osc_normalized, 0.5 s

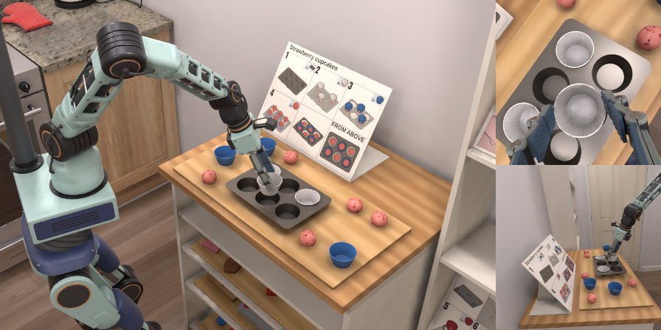R 511 -145 118, 37 -17 -91, -42 -91 -1, 65. Camera -115 -1353 1180, 34 72 -60, 90 -43 -1

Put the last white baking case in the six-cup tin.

[-0.040, -0.016, -0.036, -0.006, -0.001, 0.012, 0.11]
